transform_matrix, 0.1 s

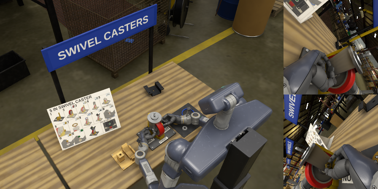R 450 -47 78, 1 100 0, 99 -1 -13, 9, tips 15 28 125, 15 60 126, 7 44 74, -10 41 66, -21 39 60. L 449 32 76, 0 -100 0, -96 0 27, 6, tips 18 -31 106, 19 -61 108, 6 -45 63, -10 -43 56, -22 -42 51. Base. Camera -301 733 1472, 54 -44 -72, -63 -77 -1
right matrix: 0.128 0.992 0.010 0.450 -0.002 -0.010 1.000 -0.047 0.992 -0.128 0.001 0.078; gripper: 0.009; thumb: 0.015 0.028 0.125; index: 0.015 0.060 0.126; middle: 0.007 0.044 0.074; ring: -0.010 0.041 0.066; little: -0.021 0.039 0.060
left matrix: 0.273 -0.962 -0.005 0.449 0.000 0.005 -1.000 0.032 0.962 0.273 0.001 0.076; gripper: 0.006; thumb: 0.018 -0.031 0.106; index: 0.019 -0.061 0.108; middle: 0.006 -0.045 0.063; ring: -0.010 -0.043 0.056; little: -0.022 -0.042 0.051
base: 0.000 0.000 0.000

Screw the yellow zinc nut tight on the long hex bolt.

right matrix: 0.349 0.937 0.001 0.449 0.002 -0.002 1.000 -0.047 0.937 -0.349 -0.003 0.077; gripper: 0.000; thumb: 0.016 0.039 0.122; index: 0.016 0.054 0.124; middle: 0.007 0.044 0.073; ring: -0.010 0.041 0.065; little: -0.021 0.039 0.059
left matrix: 0.273 -0.962 -0.005 0.449 -0.002 0.005 -1.000 0.031 0.962 0.273 0.000 0.076; gripper: 0.000; thumb: 0.018 -0.036 0.104; index: 0.019 -0.054 0.104; ring: -0.011 -0.042 0.057
